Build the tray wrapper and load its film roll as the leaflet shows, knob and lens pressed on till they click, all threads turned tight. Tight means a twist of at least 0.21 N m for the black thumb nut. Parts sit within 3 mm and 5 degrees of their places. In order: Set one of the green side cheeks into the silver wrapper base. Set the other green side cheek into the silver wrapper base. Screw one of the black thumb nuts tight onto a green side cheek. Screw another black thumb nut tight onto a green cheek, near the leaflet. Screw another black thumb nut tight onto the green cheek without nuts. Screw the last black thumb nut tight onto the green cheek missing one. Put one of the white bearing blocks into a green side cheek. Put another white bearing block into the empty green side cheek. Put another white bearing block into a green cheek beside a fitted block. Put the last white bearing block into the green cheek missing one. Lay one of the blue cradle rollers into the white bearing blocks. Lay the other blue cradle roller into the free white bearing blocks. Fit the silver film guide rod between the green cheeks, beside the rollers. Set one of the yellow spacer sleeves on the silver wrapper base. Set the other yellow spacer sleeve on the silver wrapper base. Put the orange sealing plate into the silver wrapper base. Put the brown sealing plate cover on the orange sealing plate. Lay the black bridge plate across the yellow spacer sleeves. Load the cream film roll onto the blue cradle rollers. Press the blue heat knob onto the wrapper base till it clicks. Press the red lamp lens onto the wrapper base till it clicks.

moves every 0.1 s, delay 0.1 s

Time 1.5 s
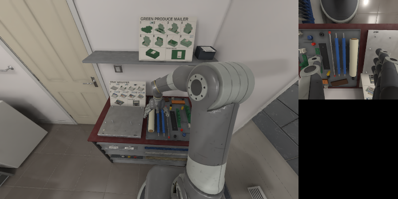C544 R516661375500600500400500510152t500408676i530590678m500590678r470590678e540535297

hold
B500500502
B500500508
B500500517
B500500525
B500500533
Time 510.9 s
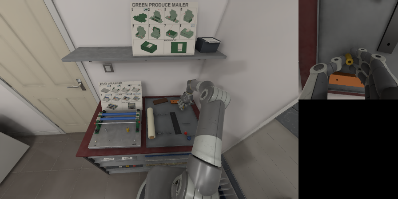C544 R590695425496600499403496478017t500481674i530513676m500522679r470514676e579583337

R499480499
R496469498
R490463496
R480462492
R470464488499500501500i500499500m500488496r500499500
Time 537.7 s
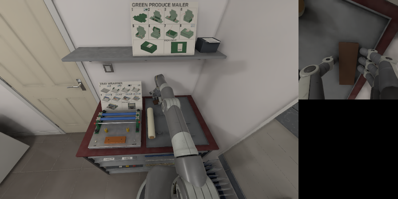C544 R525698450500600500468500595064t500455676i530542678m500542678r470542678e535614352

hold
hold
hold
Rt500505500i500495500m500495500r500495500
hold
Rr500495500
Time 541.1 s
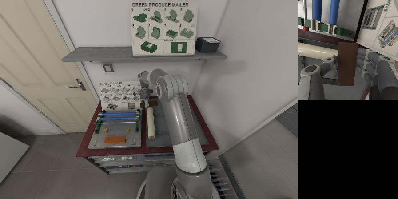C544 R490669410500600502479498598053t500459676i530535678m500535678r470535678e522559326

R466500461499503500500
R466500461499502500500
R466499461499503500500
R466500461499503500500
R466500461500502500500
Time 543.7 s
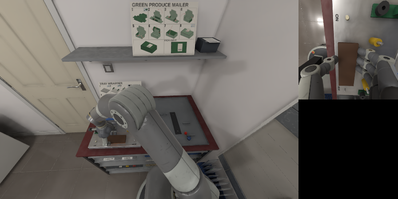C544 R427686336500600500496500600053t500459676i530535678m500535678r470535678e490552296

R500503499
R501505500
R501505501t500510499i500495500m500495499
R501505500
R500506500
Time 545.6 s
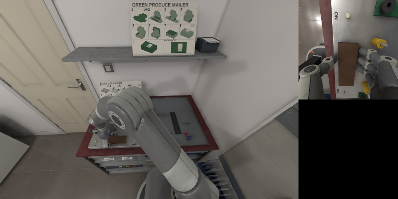C544 R427689336501600501496499600062t500455676i530541678m500540678r470540678e488554297

R500478500
R501476499
R501481500
R500491500
hold
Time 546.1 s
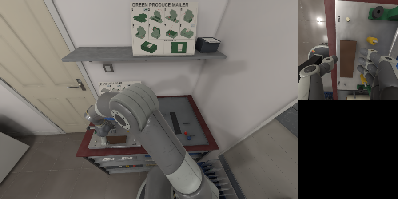C544 R427679336501600501496499600062t500455676i530542678m500541678r470541678e492549294

hold
hold
Rt500498501i500505501m500503501r500505501
Rt500486504i500520502m500515504r500522502
Rt500469504i500554496m500531504r500547498
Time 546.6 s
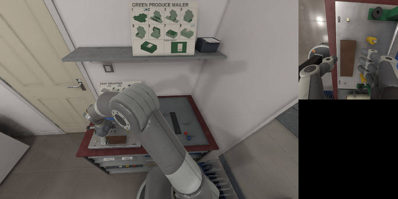C544 R427679336501600501496499600065t500454677i530545679m500543678r470544679e493549294

Rt500458500i500560489m500536501r500564486
Rt500469497i500557478m500534496r500551484
Ri500529485m500521496r500531486
Rt500489496i500514490r500515490
Rt500493498i500508493r500511491
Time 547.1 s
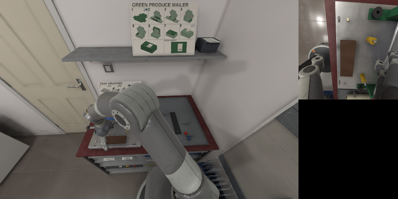C544 R427679336501600501496499600152t500413678i530618663m500589679r470617664e493549294

Rr500505495
R503496501500499500500t500508500m500492500r500506494
R507490502500497500500t500512500m500488500
R514486505500495500500t500511499m500489499
R523487508500494500500t500508499i500501500m500490499
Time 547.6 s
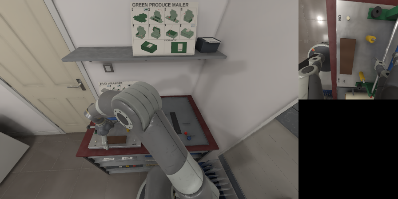C544 R429676337501600501493499600140t500417677i530624657m500580679r470619662e494548293

R533490510500492500500t500507499m500489499
R539492513500489500500t500507500m500488500
R543493515499488500500t500507500m500487500
R544496515499488500500t500507500m500487501
R544498515500487500500t500507499m500487500
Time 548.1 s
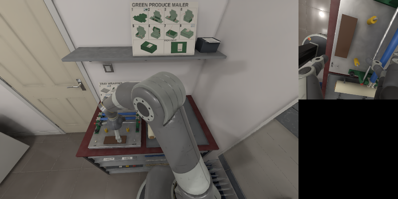C544 R449671344500600501474499596111t500428676i530625657m500562678r470619662e507541293

R544499515500486499500t500508500m500488500
R544499515500486499500t500509500m500488498
R544500515500486499500t500509500m500488491
R544499514499486499500t500510500m500488486
R544499515499486500500t500510500m500495493
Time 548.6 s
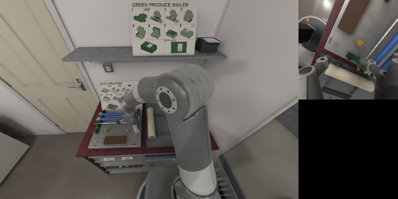C544 R473671352500600501448499585079t500439676i530625657m500542672r470619662e520537294

R544500515500486500500t500510500m500497493
R544500515500485499500t500509497
R543500515500485499500t500512490
R543500515500485500500t500512486
R544500515500485500500t500506492
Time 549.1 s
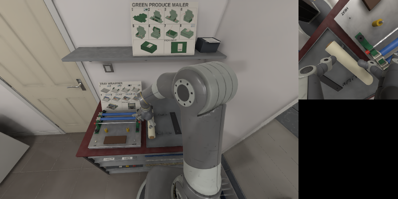C544 R498671361499600501426499567058t500455671i530625657m500537663r470619662e531535295

R544500515500485499500t500503493
R544500515500485499500t500501498m500499500
R544500515500485499500t500500503i500498501m500495499r500504496
R544500515500486499500t500498503i500499500m500499500r500506495
R544501515500486500500t500500499i500501499
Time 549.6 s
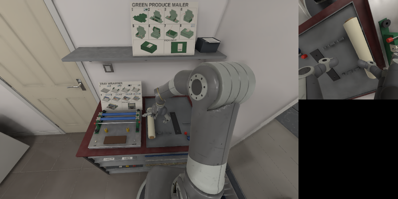C544 R522671369500600500409500542050t500461664i530623658m500534662r470619662e540535298

R544503515500486500500t500501496m500502500r500505496
R544505514500486499500m500502500r500502498
R542508515500487499500r500501499
R541512514500487499500
R539518514501488500500
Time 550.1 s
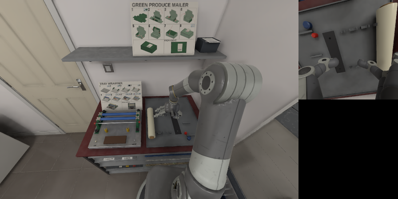C544 R547674378500600500401500517051t500462660i530625656m500536662r470624657e550538303

R535524512501489500500
R527528509500490499500
R517529505500491499500
R508525503501493499500
R503519501501496500500
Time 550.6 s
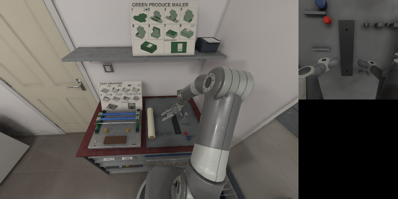C544 R561688382500600499400500497051t500462660i530625657m500536662r470624657e560547314

R501512500
R500505500
hold
hold
hold
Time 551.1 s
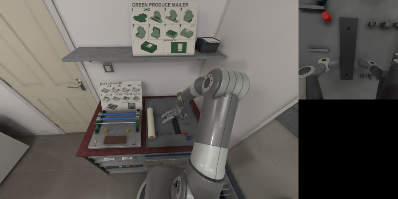C544 R562692383500600500400500495051t500462660i530625657m500536662r470625657e562549317

R502506500500499499500
R502512500
R501514501
R501514500e498507508
R500513500
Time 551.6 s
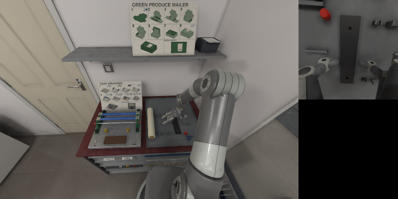C544 R563697383501600500400501494051t500462660i530625657m500536662r470625657e562552320

R500511500
R500508500
R500505500
hold
hold
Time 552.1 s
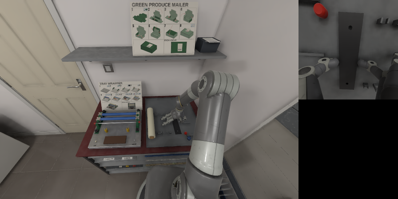C544 R563702383501600500400501494051t500462660i530625657m500536662r470625657e561554323

Rt500505498m500495498
hold
Rm500495498
Rt500498501m500501500
Rt500500501i500497503m500497499r500498502
Ri500494505r500495504
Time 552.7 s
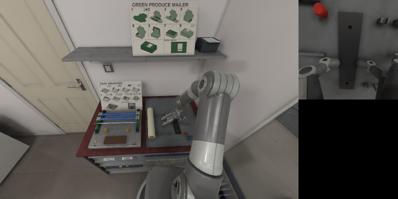C544 R563702383501600500400501494046t500464659i530625657m500533661r470625657e561554323

Rt500503498i500494505m500495498r500495505
Ri500495504r500495504
Rt500503498i500494505r500494505
R500499500i500494505r500494504
R500498500m500495498r500495503
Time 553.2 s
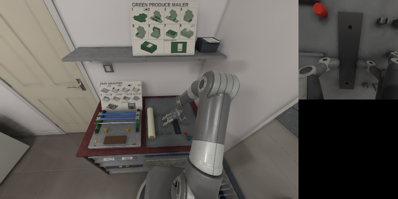C544 R563702383501600500400501494045t500464658i530617664m500532660r470617664e561554323

R500496500t500504498i500497502m500494498r500495503
R500495500m500493498r500492505
R500494500t500505498i500497502r500492505
R500493499i500494504m500492497r500492505
R500491500t500506498i500493505m500491497r500492504
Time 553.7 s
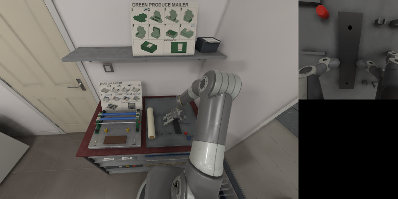C544 R563699383501600500400501494045t500464658i530612667m500532660r470607670e561553322

R500492500i500494504r500492504
Ri500496503m500490496r500493504
hold
Ri500499500r500496502
Ri500503498
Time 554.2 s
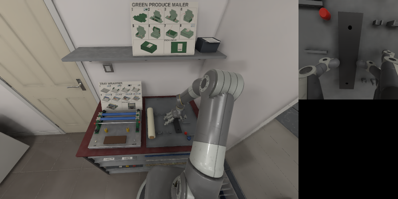C544 R562697383501600500400501494045t500464658i530605672m500532660r470597675e561552320

R500495500500499500500
R500486500
R497476499500496500500
R492468498500493500500
R482466496500490499500
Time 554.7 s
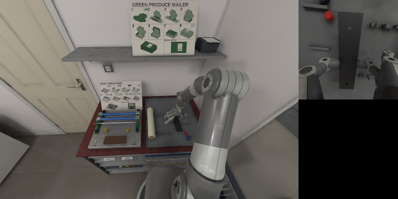C544 R561689383501600500401501489045t500464658i530606671m500532660r470595676e560549316

R470468494500488499500
R460474492500486499500
R455481490500485499500
R453488490500485499500
R452492490500484499500
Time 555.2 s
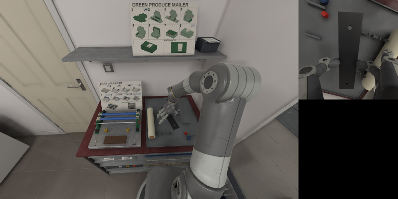C544 R542675379502600502407503464045t500464658i530606671m500532660r470595676e553540306

R451495490500484500500
R450498490500484500500
R451500490500483499500
R451500490500483500500
R451500489500483500500
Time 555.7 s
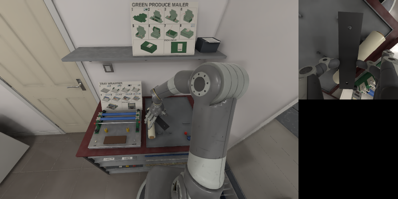C544 R514673373504600503423505436045t500464658i530606671m500532660r470595676e544538304

R452500489501483500500
R451499490501483500500
R451499490501483500500
R451500490501483500500
R451500489501483500500
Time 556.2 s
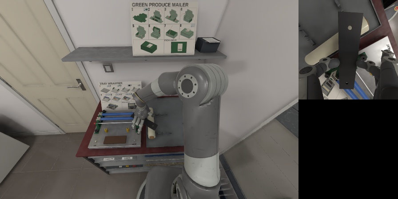C544 R487673367503600505448506415045t500464658i530606671m500532660r470595676e535540306

R452499490501483500500
R452500490501484500500
R452501490501485500500
R451501489501485501500
R451502489501485501500
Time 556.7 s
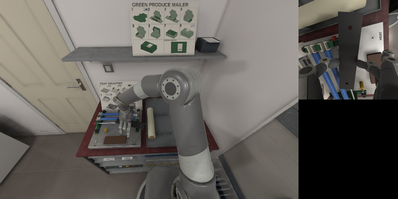C544 R460674361502600508478508403045t500464658i530606671m500532660r470595676e525545310

R453503490501486500500
R457505491501488500500e474513505
R464507493501490501500
R476509495501493501500
R488511498501496501500
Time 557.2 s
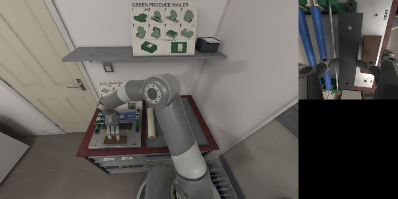C544 R437677356500600509501509400045t500464658i530606671m500532660r470595676e512552314

R495509499
R499504499
R501500499500500500500
R501499500
hold
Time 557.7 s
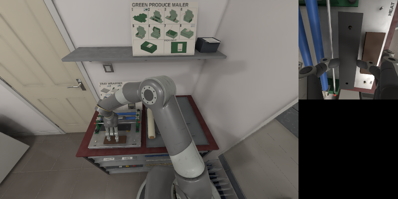C544 R434680356499599510503510401045t500464658i530606671m500532660r470595676e509554315

R500500500
R500500500500499499500
R500501500
R500503500
R500505500
R500505500
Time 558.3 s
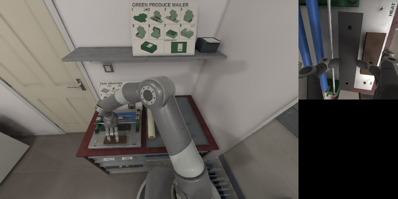C544 R434681356500600510504510401045t500464658i530606671m500532660r470595676e508555316

R500505500
R500505500
R500505500
R500505500
R501503500
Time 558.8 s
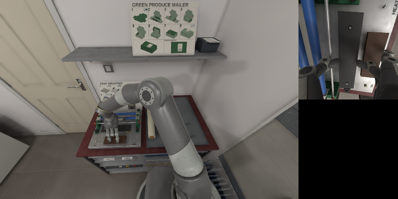C544 R434684356500600510504510401045t500464658i530606671m500532660r470595676e507557317

R501501500
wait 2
Rt500503499i500501499m500495498
Rt500499500i500501500m500499500
Rt500499502i500501500m500502500
Rt500497505m500503502
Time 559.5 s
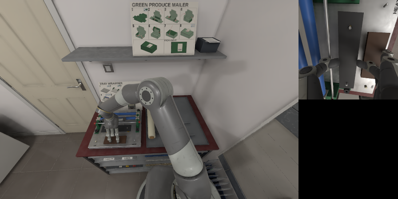C544 R434685356500600510504510401045t500464659i530605672m500532660r470595676e507557317

Rt500496507m500505504
Rt500497505m500504505
Rt500500501
R500501500t500500499
R500501500t500499499
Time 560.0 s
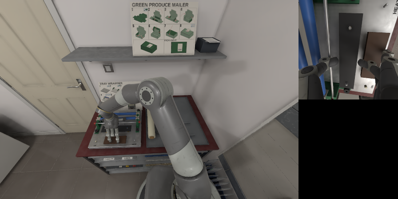C544 R434685356500600510504510401054t500460665i530606672m500538665r470595676e507557317

Rt500501499
Rt500501499
Rt500500501
R500495500t500499501
R500484500
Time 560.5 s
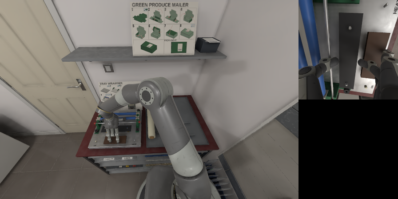C544 R434685356500600510504510401054t500461665i530606672m500538665r470595676e507557317

R500476500i500506496m500502502r500508496
R500474499t500499500i500512491r500517491
R500480500i500509493r500517490
Rt500499500i500512490r500516489
Ri500512490r500514490
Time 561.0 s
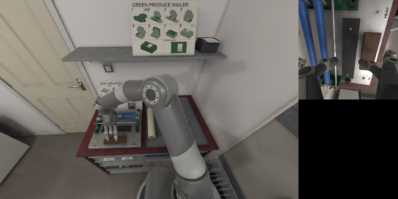C544 R434674356500599510504510401057t500459665i530612668m500540667r470611667e510552314

R500500500t500499500
Ri500508494r500506495
Rt500497502i500503497m500502502r500500499
Rt500485509i500494504m500512507r500492506
Rt500467513i500482512m500532512r500482512
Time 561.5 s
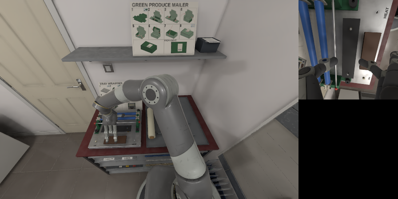C544 R434674356500600510504510401061t500457667i530620661m500541669r470619662e510552314

Rt500460509i500474515m500540509r500482511
Rt500467503i500477513m500535503r500481509
Ri500486507
Rm500508499
Rt500494498
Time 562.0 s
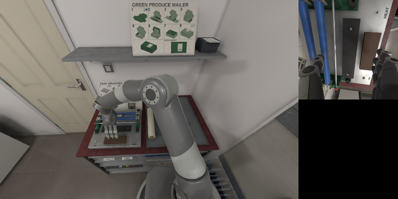C544 R434674356500600510504510401152t500412677i530592678m500589679r470590679e510552314

hold
R503498501500502500500t500505499i500491500m500492500r500492500
R507494502500505500500t500511500i500487500m500488500r500488500
R513491504499508500500t500511500i500489500m500489500r500489500
R519491506499510500500t500509499i500489499m500490499r500489499
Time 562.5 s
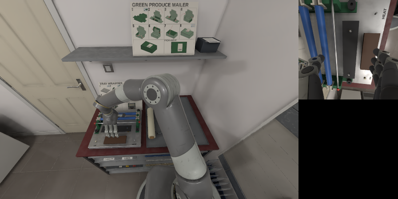C544 R436672356501600510499510400140t500417677i530580678m500580679r470581678e511551313

R524494508499513500500t500507500i500489500m500490500r500489500
R527496509499515500500t500506500i500489500m500490500r500489500
R528497509499516500500t500506500i500488500m500489500r500488500
R528498509499516500500t500507499i500488500m500489499r500488500
R526498509499516501500t500508499i500488500m500489499r500488500
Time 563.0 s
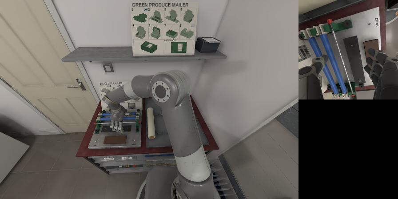C544 R450669361502600508472508404114t500427677i530563678m500564678r470563678e517547311

R526499508499517500500t500509499i500488500m500488500r500488500
R526499508499517500500t500509500i500488500m500487500r500488500
R525499508499516500500t500510500i500495500m500489500r500495500
R525500508499516500500t500511500i500495500m500495500r500495500
R525500508499517501500t500511500m500497500
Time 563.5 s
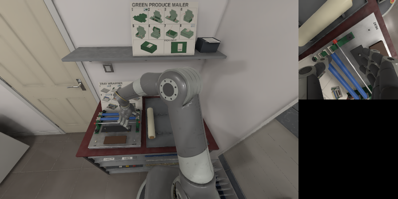C544 R465669366504600505443506418084t500440676i530548678m500547678r470548678e523544309

R525499508499517501500t500510500r500497500
R525500508499516501500t500501500
R524501508499516500500t500503500i500497500m500497500r500496500
R525500508499517500500t500501500i500499500m500499500r500499500
R525500508500516501500t500505500i500498500m500498500r500498500
